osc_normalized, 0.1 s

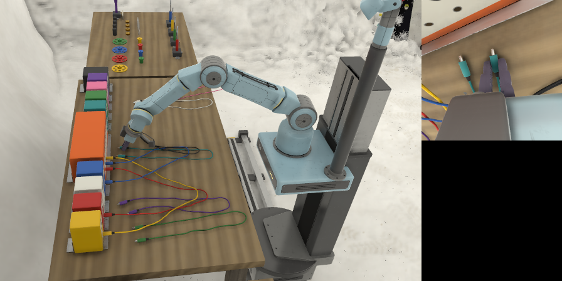R 769 -75 15, 42 -6 -90, -13 -99 0, 11. Base. Camera 719 1304 1138, -18 -77 -62, -98 17 7

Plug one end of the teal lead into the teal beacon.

[0.001, -0.001, 0.054, 0.000, 0.000, 0.000, 1.00, 0.000, 0.000, 0.000]
